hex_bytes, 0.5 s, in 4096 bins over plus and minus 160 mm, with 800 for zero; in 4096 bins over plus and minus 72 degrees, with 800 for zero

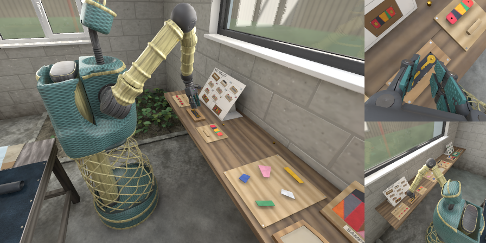R 110 639 1136, 32 91 -28, -65 0 -76, 34. Base. Camera 733, 1 57 82, 100 -1 0

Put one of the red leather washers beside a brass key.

30B6375B47E3806847B2E800800800
